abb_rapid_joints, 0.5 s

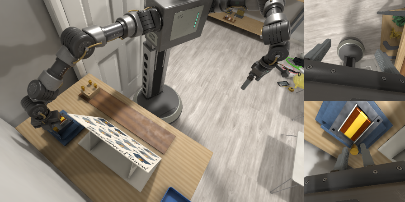R joints 134 70 139 52 -3 52 118, 237 -877 97, 0 0 -100, 27 96 0, 30. L joints 118 -2 -120 63 -75 39 152, 611 70 279, 0 0 -100, 0 -100 0, 110. Torso joints 745. Base. Camera 785 -710 901, -45 36 -82, 54 84 7
T_ROB_R: MoveAbsJ [134.4,69.8,139.5,51.8,-3.2,52.0,118.1], vmax, fine, tool0;
T_ROB_R: g_MoveTo 30.5;
T_ROB_L: MoveAbsJ [118.1,-2.2,-120.4,62.9,-75.3,39.1,152.5], vmax, fine, tool0;
T_ROB_L: g_MoveTo 110.0;
Set_torso [744.6];
Set_base [0.0,0.0,0.0];

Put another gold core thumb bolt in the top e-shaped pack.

T_ROB_R: MoveAbsJ [142.8,67.1,130.3,58.1,-1.3,49.9,113.0], vmax, fine, tool0;
T_ROB_L: MoveAbsJ [118.2,-2.0,-120.3,63.2,-75.3,38.9,152.6], vmax, fine, tool0;
Set_base [-0.1,0.0,0.0];
